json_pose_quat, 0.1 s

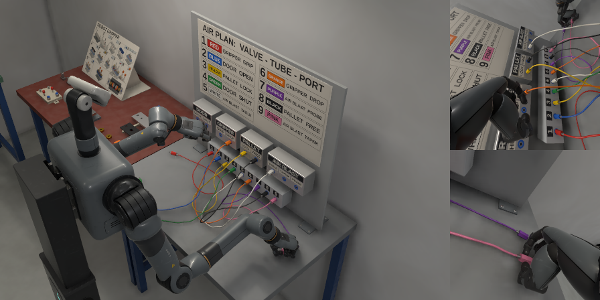R 573 -355 -2, 0 0 -100, 86 -50 0, 3, tips 17 31 106, 25 59 108, 6 44 69, -13 40 61. L 554 147 247, 53 24 -81, -63 75 -19, 9, tips 17 -29 108, 26 -64 109, 6 -44 75, -13 -40 67. Base. Camera -334 -1164 1485, 47 61 -63, 79 -61 0
{"right": {"position": [0.573, -0.355, -0.002], "rotation": [0.000, 0.867, 0.498, -0.001], "gripper": 0.003, "thumb": [0.017, 0.031, 0.106], "index": [0.025, 0.059, 0.108], "middle": [0.006, 0.044, 0.069], "ring": [-0.013, 0.040, 0.061]}, "left": {"position": [0.554, 0.147, 0.247], "rotation": [0.305, -0.351, 0.885, 0.016], "gripper": 0.009, "thumb": [0.017, -0.029, 0.108], "index": [0.026, -0.064, 0.109], "middle": [0.006, -0.044, 0.075], "ring": [-0.013, -0.040, 0.067]}, "base": [0.000, 0.000, 0.000]}

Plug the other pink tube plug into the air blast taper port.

{"right": {"position": [0.573, -0.355, -0.003], "rotation": [0.056, 0.848, 0.527, -0.031], "gripper": 0.000, "thumb": [0.018, 0.035, 0.106], "index": [0.025, 0.056, 0.107], "middle": [0.006, 0.044, 0.067], "ring": [-0.013, 0.040, 0.060]}, "left": {"position": [0.539, 0.202, 0.234], "rotation": [0.255, -0.477, 0.840, 0.045], "thumb": [0.017, -0.028, 0.108], "index": [0.025, -0.064, 0.109], "ring": [-0.013, -0.040, 0.066]}}
